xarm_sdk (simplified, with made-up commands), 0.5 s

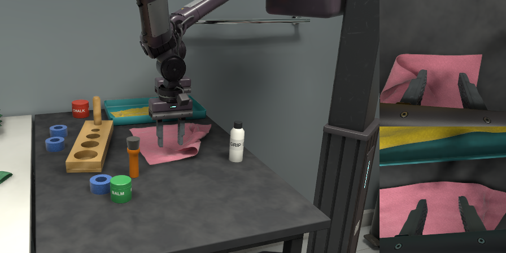R 438 91 53, 0 0 -100, -59 -81 0, 46. L 294 289 54, 0 0 -100, 59 81 0, 46. Base. Camera -348 1125 487, 53 -77 -35, -82 -58 2
right.set_servo_cartesian([438.0, 91.1, 52.7, 179.7, -0.1, -36.2])
right.set_gripper_position(354)
left.set_servo_cartesian([294.5, 288.9, 54.0, -179.9, -0.1, 143.7])
left.set_gripper_position(355)
base.move(0.0, 0.0, 0.0)

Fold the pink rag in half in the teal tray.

right.set_servo_cartesian([438.5, 92.5, 12.1, 180.3, 0.1, -36.1])
left.set_servo_cartesian([289.6, 282.0, 18.2, -179.9, -0.1, 143.7])
base.move(0.0, -0.1, 0.0)
